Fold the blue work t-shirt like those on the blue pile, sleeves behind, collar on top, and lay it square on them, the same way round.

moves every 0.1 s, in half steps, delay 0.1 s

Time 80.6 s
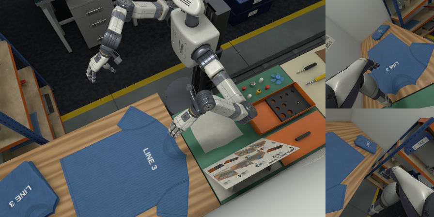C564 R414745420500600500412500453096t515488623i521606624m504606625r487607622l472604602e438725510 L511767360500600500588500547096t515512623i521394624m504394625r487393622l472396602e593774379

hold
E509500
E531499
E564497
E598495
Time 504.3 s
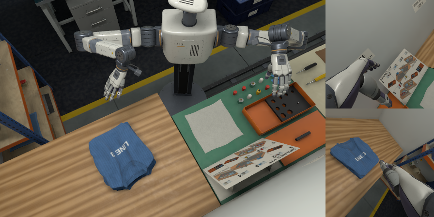C564 R440763409511599513430517431029t555604574i526642600m504653602r482645597l461620589e386737469 L614727394502594466495534594096t515512623i521395624m504393626r488393622l473399604e664743467

B500500582
B500500582
B500500579
B500500572
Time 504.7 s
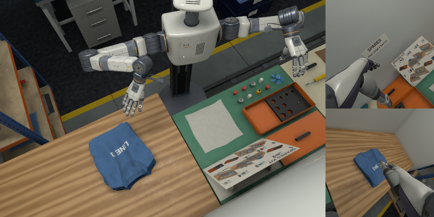C564 R465763392508599515448517416029t555604574i526642599m504653602r482645597l461620589e398737437 L638727418510594467473534590096t515512623i521395624m504393626r488393622l473399604e668743500

B500500567
B500500558
B500500549
B500500538
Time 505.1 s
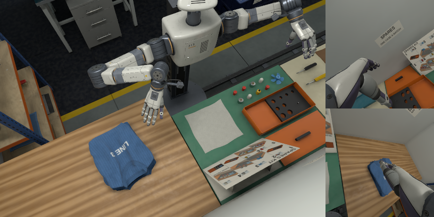C564 R488763382505599516466517407029t555604574i526642599m504653602r482645597l461620589e416737410 L652727442517594470456534583096t515512623i521395624m504393626r488393622l473399604e665743533

B500500528
B500500515
hold
hold
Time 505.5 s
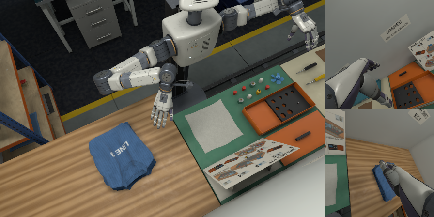C564 R495763380504599517471517406029t555604574i526642599m504653602r482645597l461620589e421737404 L655727449518594471451534580096t515512623i521395624m504393626r488393622l473399604e663743541

hold
hold
hold
E499500
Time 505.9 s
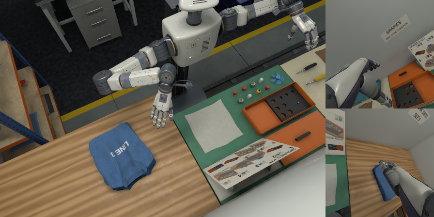C564 R494763380504599517471517406029t555604574i526642599m504653602r482645597l461620589e421737404 L655727449518594471451534580096t515512623i521395624m504393626r488393622l473399604e663743540

E485499
E456495
E421491
E392487
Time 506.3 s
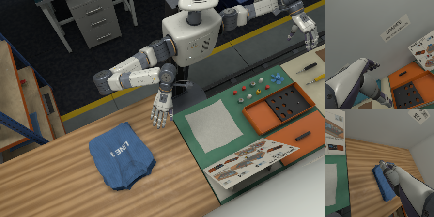C564 R494763380504599516471517406029t555604574i526642599m504653602r482645597l461620589e421737404 L655727449518594471451534580096t515512623i521395624m504393626r488393622l473399604e663743540

E378485
E381486
E404489
E439493
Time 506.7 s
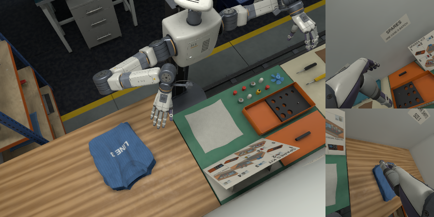C564 R494763380504599517471517406029t555604574i526642599m504653602r482645597l461620589e421737404 L655727449518594471451534580096t515512623i521395624m504393626r488393622l473399604e663743540

hold
hold
hold
hold
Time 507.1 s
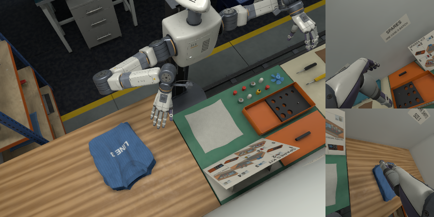C564 R494763380504599517471517406029t555604574i526642599m504653602r482645597l461620589e421737404 L655727449518594471451534580096t515512623i521395624m504393626r488393622l473399604e663743540

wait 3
R500506500 L500506500
R500514500e500514500 L500514500e500514500
R500526500e500528500 L500526500e501528497
R500536500e502538499 L500536500e501538497
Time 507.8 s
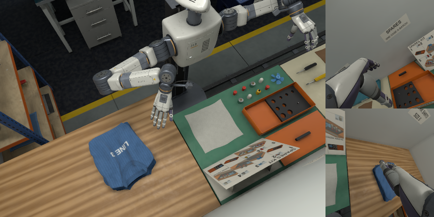C564 R494765380504599516471517406029t555604574i526642599m504653602r482645597l461620589e421738404 L655728449518594471451534580096t515512623i521395624m504393626r488393622l473399604e663744541

R500544500e500542500 L500544500e499542503
R500554500e498546501 L500554500e498546508
R500550500e498544501 L500552500e497544507
R500544500e498542501 L500544500e499542503
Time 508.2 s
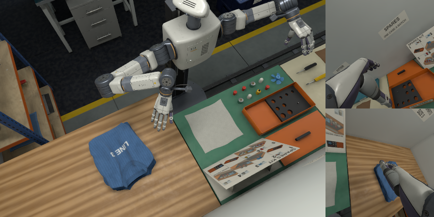C564 R494773380504599517471517406029t555604574i526642599m504653602r482645597l461620589e421746404 L655737449518594471451534580096t515512623i521395624m504393626r488393622l473399604e663752541

R500538500e500540500 L500538500e501540497
R500538500e500540500 L500536500e501540497
R500540500e500542500 L500540500e500542500
R500544500i501501498e500546500 L500544500e500544500
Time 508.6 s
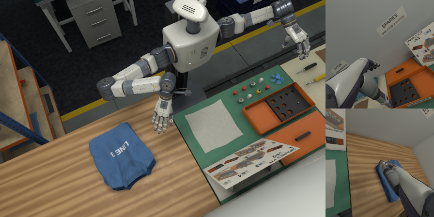C564 R494783381504599517471517406029t555604574i526642599m504653602r482645597l461620589e421756404 L655746449518594471451534580096t515512623i521395624m504393626r488393622l473399604e663762541

R500546500e500546500 L500548500e500546500
R500546500i501502497e500544500 L500546500e500546500
R500542500i500503497e500542500 L500542500e500542500
R500540500e500540500 L500540500e500540500
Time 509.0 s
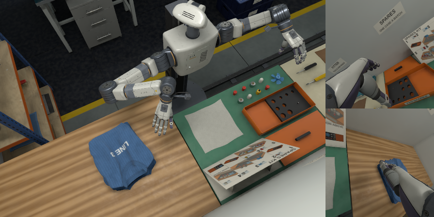C564 R494791381504599517471517406028t555604574i527641600m504653602r482645597l461620589e421763404 L655754449518594471451534580096t515512623i521395624m504393626r488393622l473399604e663769541

R500540500i500503497e500540500 L500538500e500540500
R500542500i500502497e500542500 L500542500e500542500
R500542500e500544500 L500542500e502544499
R500542500e500544500 L500544500e500544500
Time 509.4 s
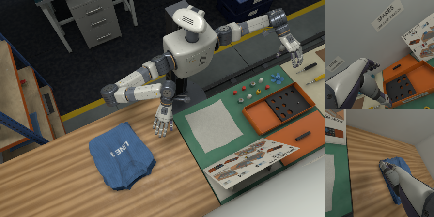C564 R494799381504599516471517406030t555604574i527644597m504653602r482645597l461620589e421772404 L655762449518594471451534580096t515512623i521395624m504393626r488393622l473399604e663777541

R500544500i500501498e500546500 L500544500e500546500
R500550500e500548500 L500548500e500548500
R500546500i500501498e500546500 L500546500e502546499
R500544500e500542500 L500544500e500544500
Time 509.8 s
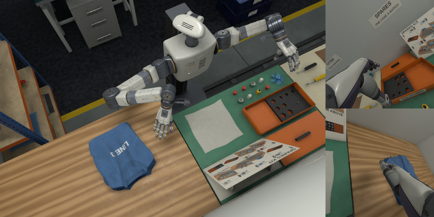C564 R494808381504599516471517406029t555604574i526642599m504653602r482645597l461620589e421781404 L655771449518594471451534580096t515512623i521395624m504393626r488393622l473399604e663787541

R500540500e500540500 L501540502e500540500
R500538500e500540500 L500540500e500540500
R500534500e502540499 L500534500e501538494
R500526500e503536498 L500526500e503536491
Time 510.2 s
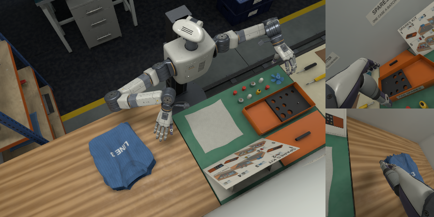C564 R494817381504599517471517406028t555604574i526641600m504653602r482645597l461620589e421789404 L655780449518594471451534580096t515512623i521395624m504393626r488393622l473399604e663795541

R500518500 L500516500e502522492
hold
R500502500
R500500500
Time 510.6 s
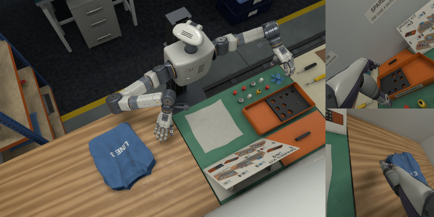C564 R494820380504599517471517406028t555604574i526641600m504653602r482645597l461620589e421794404 L655784449518594471451534580096t515512623i521395624m504393626r488393622l473399604e663800540

hold
hold
R495520496500510500500
R490538492498518501500
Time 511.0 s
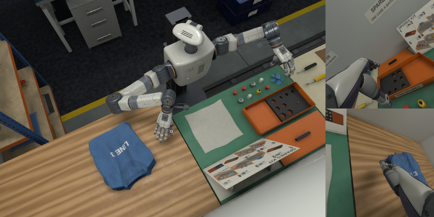C564 R494820380504599516471517406028t555604574i526641600m504653602r482645597l461620589e421794404 L655784449518594471451534580096t515512623i521395624m504393626r488393622l473399604e663800540

R488548489498524501500
R488548489497524502500
R488548489497524502500
R488548489497524502500
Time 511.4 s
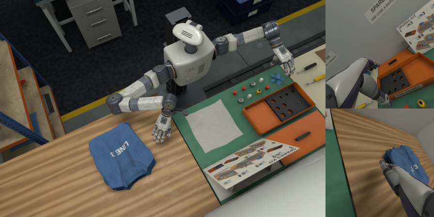C564 R492829378505599514456515411028t555604574i526641600m504653602r482645597l461620589e420797404 L655784449518594471451534580096t515512623i521395624m504393626r488393622l473399604e663800540

R489548488498524501500
R488548489498522501500
R487542492498516501500
R485534496
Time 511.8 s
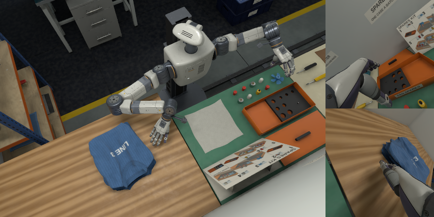C564 R490839376507599512443514419028t555604574i526641600m504653602r482645597l461620589e420799404 L655784449518594471451534580096t515512623i521395624m504393626r488393622l473399604e663800540

R484532498
R484530498
hold
R497506499
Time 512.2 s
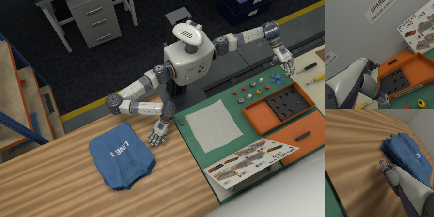C564 R487845375507599512441513420028t555604574i526641600m504653602r482645597l461620589e418802406 L655784449518594471451534580096t515512623i521395624m504393626r488393622l473399604e663800540

hold
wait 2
R494500494
R486500490
R481500486
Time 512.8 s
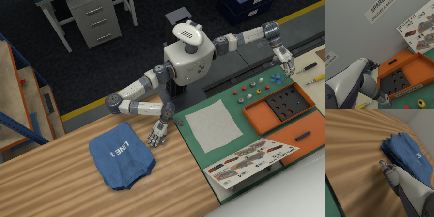C564 R486845375507599512441513420028t555604574i526641600m504653602r482645597l461620589e417802407 L655784449518594471451534580096t515512623i521395624m504393626r488393622l473399604e663800540

R481500486
R481500486
R482502488
R475502488m500499502
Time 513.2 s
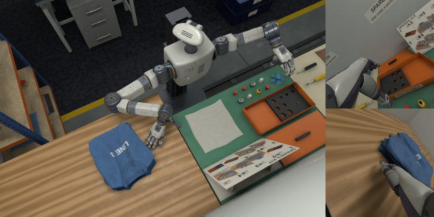C564 R482845372507599512441513420028t555604574i526641600m505652603r482645597l461620589e415804410 L655784449518594471451534580096t515512623i521395624m504393626r488393622l473399604e663800540

R466502489500498500500
R461502488m499501500
R458504487m499502498
R458502487497500499500
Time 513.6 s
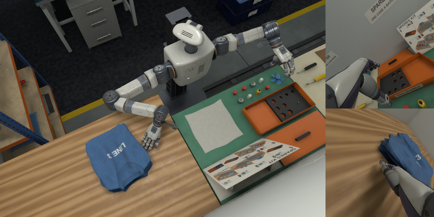C564 R476845370506599512442513419028t555604574i526641600m505652604r483645597l461620589e412806415 L655784449518594471451534580096t515512623i521395624m504393626r488393622l473399604e663800540

R459502489r499500499
R462502489m499502498 L500500500
R461502488500500500500
R461502488m499501499e488520529
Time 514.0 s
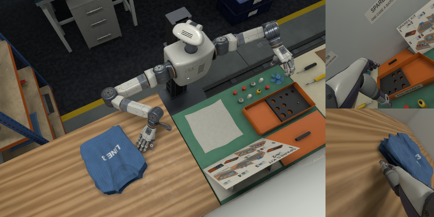C564 R468846368506599510443512419028t555604574i526641600m505653603r482645597l461620589e408809422 L655784449518594471451534580096t515512623i521395624m504393626r488393622l473399604e663800540

R461500488498498501500m499499501
R461500488m498498501r500500501
R461502488m498499500
R461504488498500501500m499502496
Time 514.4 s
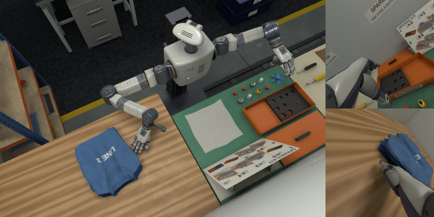C564 R461846365506599510444511418027t555604574i526641600m504651604r483644598l461620589e405813427 L655784449518594471451534580096t515512623i521395624m504393626r488393622l473399604e663800540

R462504487m499504495r499501499
R462502487498500501500m500502497r499500500
R461500488498500501500r500499500
R461500488r500501499
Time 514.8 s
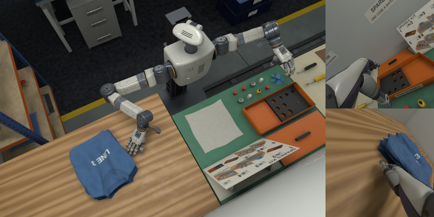C564 R453846363505599509444510418028t555604574i526641600m504652603r482645598l461620589e404815432 L655784449518594471451534580096t515512623i521395624m504393626r488393622l473399604e663800540

R463502488498498501500m499503497r500501499e494514521
R476502492e499512510
R491500497r500500499
hold
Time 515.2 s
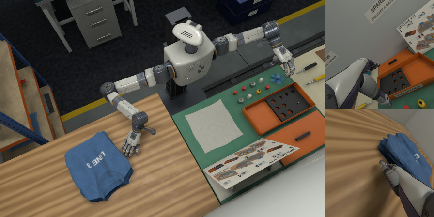C564 R447847361504600509445510417028t555604574i526641600m505653602r482645598l461620589e403817436 L655784449518594471451534580096t515512623i521395624m504393626r488393622l473399604e663800540

Rm499502499
hold
Rm498503497
Rm498503496r500500501
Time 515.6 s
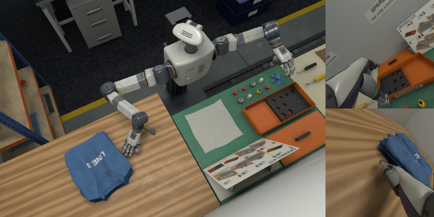C564 R447847361504600508445509417028t555604574i526641600m505653603r482645597l461620589e403817436 L655784449518594471451534580096t515512623i521395624m504393626r488393622l473399604e663800540

R496500498m498504495
R482500495498500501500
R470502491498498501500m499503496
R463502488498498501500m499503496r500500499
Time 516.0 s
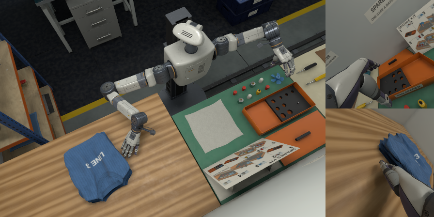C564 R445847360504600508445509417029t555604574i526641600m504655600r482645598l461620589e402817436 L655784449518594471451534580096t515512623i521395624m504393626r488393622l473399604e663800540

R463502488498496501500
R466502489497496502500r500500499
R465502490m499501498
R465502487
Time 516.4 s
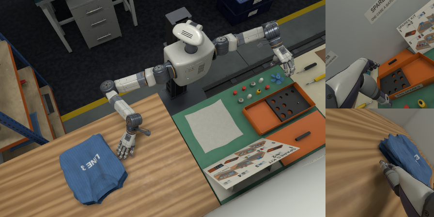C564 R438847358503600507448507415030t555604574i526641600m505656599r482645597l461620589e402819440 L655784449518594471451534580096t515512623i521395624m504393626r488393622l473399604e663800540

R465504487498500501500
R465504487497500502500m498498501e499510510
R465504487
R465502487498498501500m498499501
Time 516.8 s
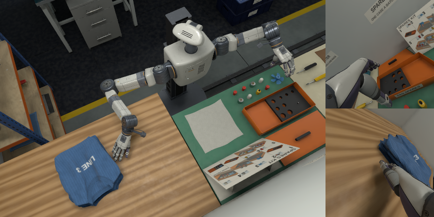C564 R431848355502600505448505415029t555604574i526641600m504655599r482645597l461620589e401820443 L655784449518594471451534580096t515512623i521395624m504393626r488393622l473399604e663800540

R465502487498498501500m499499501
R465502487m499502499
R465504487498500501500m499501499
R465504487498500501500m499500500
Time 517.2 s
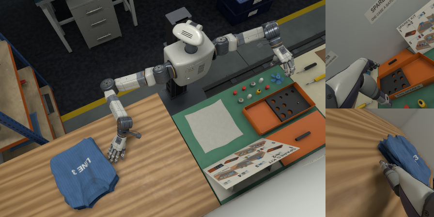C564 R424848353501600504449504414029t555604574i526641600m504654601r482645597l461620589e401820444 L655784449518594471451534580096t515512623i521395624m504393626r488393622l473399604e663800540

R465502487497500502500m499499501
R465502487m499499502e501508504
R465502487m499499501
R467504486497500499500m498501499
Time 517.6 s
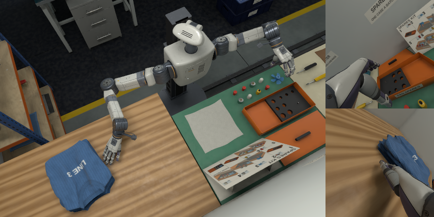C564 R417848350500600503449502414028t555604574i526642600m504652603r482645597l461620589e401821445 L655784449518594471451534580096t515512623i521395624m504393626r488393622l473399604e663800540

R467504486496500501500r500499502
R465506487497500502500
R465504487497500502500m499502498r499500500
R465504487497500502500
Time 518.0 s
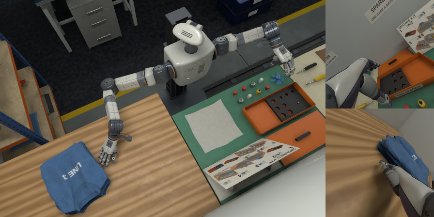C564 R411849347499600501450500413028t555604574i526642599m504652603r483644599l461620589e401821446 L655784449518594471451534580096t515512623i521395624m504393626r488393622l473399604e663800540

R469504489497500502500m499502497r500501499
Rm499502497
hold
hold
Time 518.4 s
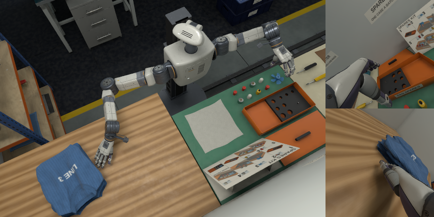C564 R406850346498600499450498413028t555604574i526642599m504653602r482645597l461620589e401821447 L655784449518594471451534580096t515512623i521395624m504393626r488393622l473399604e663800540

Rm500502499
Ri500502497
R499498498m500502498
hold
hold
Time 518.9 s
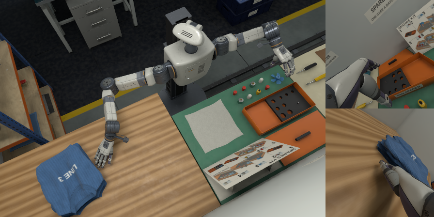C564 R406850346498600499450498413028t555604574i526641600m504653603r482645598l461620589e401821447 L655784449518594471451534580096t515512623i521395624m504393626r488393622l473399604e663800540

R502500499m499503496
R515498497500504500500
R527496494502510499500
R530496487502510499500m500503496
R522498483502506499500m501502497e506498472
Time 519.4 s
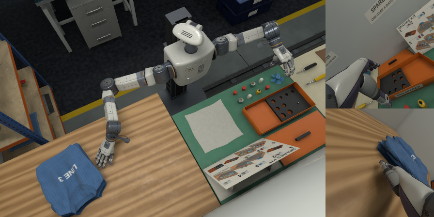C564 R408849345498600499447498415029t555604574i526641600m504654602r482645598l461620589e401820445 L655784449518594471451534580096t515512623i521395624m504393626r488393622l473399604e663800540

R509502482500504500500e505498478
R497502485498504501500
R480502487m500502498
R469502489497502502500
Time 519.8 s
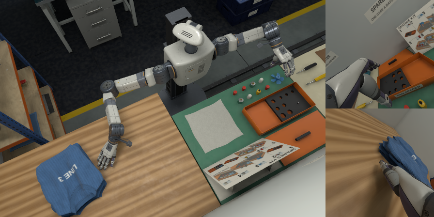C564 R411849342498600499444498417028t555604574i526641600m504653603r482645598l461620589e402819441 L655784449518594471451534580096t515512623i521395624m504393626r488393622l473399604e663800540

R462504489497500502500m499501499
R457506490495500503500m498501498
R457506490m498501498
R460506490497500502500m498501498
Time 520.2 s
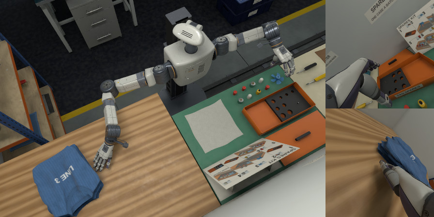C564 R404850339497600497444496417028t555604574i526641600m505653603r482645598l461620589e401819441 L655784449518594471451534580096t515512623i521395624m504393626r488393622l473399604e663800540

R462504489497498502500
R461504488495498503500e501508502
R458506487m498503495
R461506488496500501500m498504494
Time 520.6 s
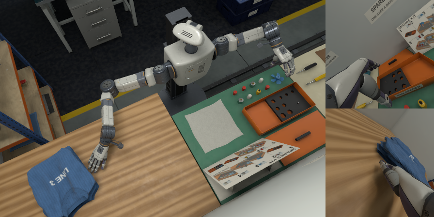C564 R396851337495600494445492417027t555604574i526641600m505651606r482645598l461620589e401820442 L655784449518594471451534580096t515512623i521395624m504393626r488393622l473399604e663800540

R461506488497500502500m498504494
R461506488495500503500m498504493
R461506488495498503500m498504492
R462506487m498505491
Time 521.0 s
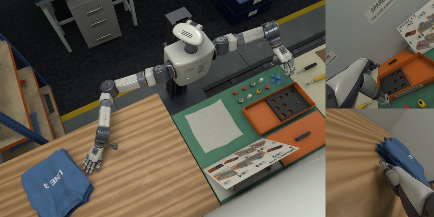C564 R387852334493599491446488417028t555604574i526641600m505652605r482645598l461620589e401820441 L655784449518594471451534580096t515512623i521395624m504393626r488393622l473399604e663800540

R461504485495500503500m498505491
R461504485495500503500m498504492
R461506485495500503500
R465506487495500503500e502504489
